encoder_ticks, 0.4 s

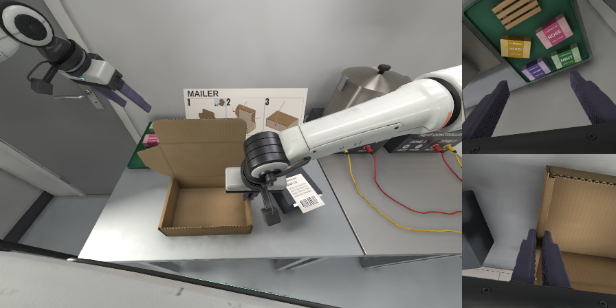R joints 107 12 -114 118 -97 66 -84, 367 -7 931, 21 4 -98, -18 98 0, 9. L joints 101 72 -88 96 88 -75 15, 556 401 1090, 46 -9 -88, 18 98 -1, 92. Torso joints 403. Base. Head 9 49. Camera 147 12 1370, 65 10 -75, 15 -99 0
3262,2188,755,3391,939,2796,1096,9,3200,2863,1051,3139,3053,1190,2218,92,403,0,0,2048,2146,2603

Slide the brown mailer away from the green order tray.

3268,2232,743,3417,931,2790,1079,8,3146,2853,960,3143,2936,1283,2428,92,403,0,0,2048,2146,2603
